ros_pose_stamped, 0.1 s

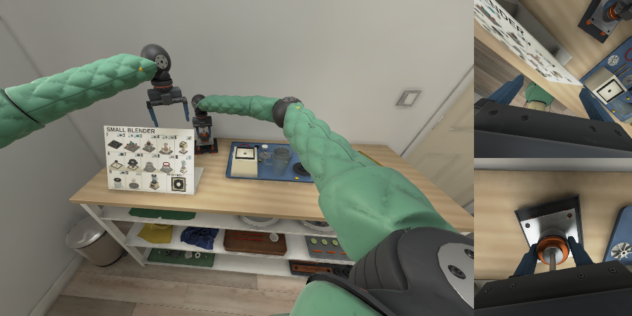R 1022 -224 91, 0 0 -100, -27 -96 0, 57. L 798 -56 320, 0 0 -100, 0 -100 0, 110. Base. Camera 148 -39 597, 71 -34 -62, -42 -91 0
right_pose: {position: {x: 1.0225, y: -0.2244, z: 0.0907}, orientation: {x: 0.990, y: -0.138, z: 0.000, w: 0.000}}
right_gripper: {position: 0.0574}
left_pose: {position: {x: 0.7983, y: -0.0559, z: 0.3203}, orientation: {x: -1.000, y: 0.000, z: 0.001, w: 0.001}}
left_gripper: {position: 0.1100}
base: {forward: 0.0000, left: 0.0000, turn_left: 0.000}

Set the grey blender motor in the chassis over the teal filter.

right_pose: {position: {x: 1.0212, y: -0.2240, z: 0.0837}, orientation: {x: 0.991, y: -0.133, z: 0.000, w: 0.000}}
right_gripper: {position: 0.0539}
left_pose: {position: {x: 0.7982, y: -0.0560, z: 0.3203}, orientation: {x: -1.000, y: 0.000, z: 0.001, w: 0.002}}
base: {forward: 0.0000, left: -0.0001, turn_left: 0.000}
